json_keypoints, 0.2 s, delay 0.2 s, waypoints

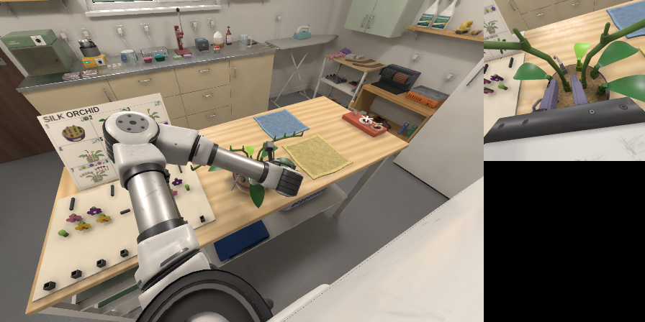R 630 -267 120, 84 0 -54, 0 -100 0, 25. Base. Camera 242 -36 607, 62 -31 -72, -45 -89 0
{"arm": {"points": [529.4, -266.7, 184.9, 630.2, -244.3, 119.7, 630.2, -289.3, 119.8]}, "base": [0.0, 0.0, 0.000]}

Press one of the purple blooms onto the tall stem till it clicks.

{"arm": {"points": [513.5, -250.2, 282.8, 614.7, -226.8, 218.7, 615.1, -271.7, 218.7]}, "base": [0.1, -0.7, 0.000]}
